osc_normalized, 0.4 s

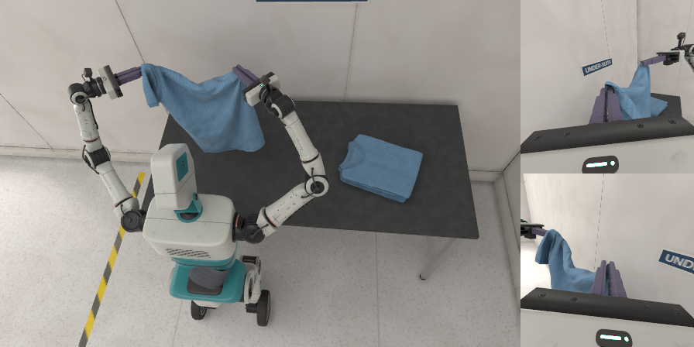R 503 -168 1518, 71 70 -9, 70 -71 0, 7. L 501 178 1518, 57 -82 -8, -82 -57 -1, 4. Base. Camera -527 -461 2553, 50 14 -86, 11 -99 -9

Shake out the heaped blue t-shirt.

[-0.015, 0.065, -0.103, -0.028, 0.026, 0.000, 0.88, -0.010, -0.083, 0.127, -0.009, -0.003, -0.007, 0.92, 0.000, 0.000, 0.000]
